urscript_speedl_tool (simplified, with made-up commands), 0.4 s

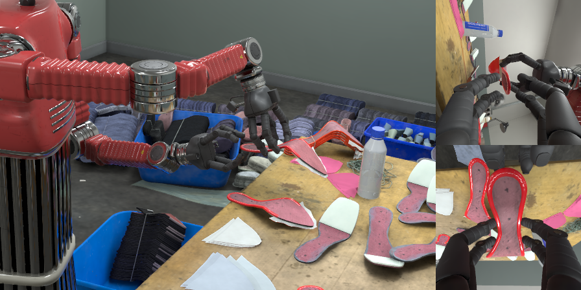R 181 693 1644, 39 89 -23, 47 2 88, 39, tips 18 -27 146, 18 29 147, -18 32 146, -18 -31 146. L 97 723 1698, 82 -37 -43, -31 -93 20, 29, tips 18 23 147, 18 -22 146, -18 -22 147, -18 22 146. Camera 827, 2 39 92, 100 -6 0

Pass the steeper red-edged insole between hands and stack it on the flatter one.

right: speedl(in_tool([0.080, -0.116, 0.036, 0.01, -0.08, 0.13]), a=5)
right: rq_move(206)
right: set_thumb([0.000, 0.000, 0.000])
right: set_index([0.000, 0.000, 0.000])
right: set_middle([0.000, 0.000, 0.000])
right: set_ring([0.000, 0.000, 0.000])
left: speedl(in_tool([0.180, 0.029, -0.028, 0.00, 0.00, 0.00]), a=5)
left: rq_move(129)
left: set_thumb([0.000, 0.034, 0.000])
left: set_index([0.000, -0.034, 0.000])
left: set_middle([0.000, -0.034, 0.000])
left: set_ring([0.000, 0.035, 0.000])
